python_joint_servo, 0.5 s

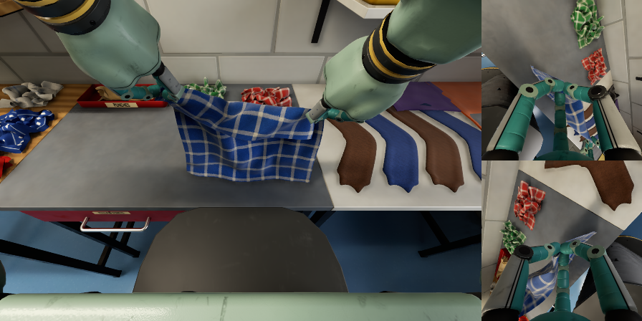R joints 128 39 -81 139 -119 120 62, 370 -154 1007, 55 -4 -84, -84 3 -55, 0, tips 0 -10 143, 7 2 141, -3 5 141. L joints 129 36 -75 133 -117 121 60, 372 126 1048, 55 -4 -83, 83 5 55, 0, tips 0 7 144, 8 2 142, -6 -7 143. Torso joints 178. Base. Head 0 52. Camera 99 0 1207, 62 0 -78, 0 -100 0
right.servo_j([2.239, 0.674, -1.414, 2.431, -2.071, 2.090, 1.086])
right.gripper.move(0.000)
right.move_thumb(0.000, -0.010, 0.143)
right.move_index(0.007, 0.002, 0.141)
right.move_middle(-0.003, 0.005, 0.141)
left.servo_j([2.247, 0.635, -1.315, 2.313, -2.034, 2.109, 1.039])
left.gripper.move(0.000)
left.move_thumb(0.000, 0.007, 0.144)
left.move_index(0.008, 0.002, 0.142)
left.move_middle(-0.006, -0.007, 0.143)
torso.move(0.178)
base.move(0.000, 0.000, 0.000)
head.move(-0.001, 0.899)

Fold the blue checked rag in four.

right.servo_j([2.101, 0.684, -1.501, 2.394, -2.145, 2.018, 1.060])
right.gripper.move(0.017)
right.move_thumb(0.000, 0.010, 0.130)
right.move_index(-0.016, -0.010, 0.122)
right.move_middle(0.017, -0.010, 0.123)
left.servo_j([2.106, 0.642, -1.411, 2.278, -2.104, 2.034, 1.001])
left.gripper.move(0.021)
left.move_thumb(0.000, -0.013, 0.130)
left.move_index(-0.019, 0.011, 0.121)
left.move_middle(0.018, 0.011, 0.121)
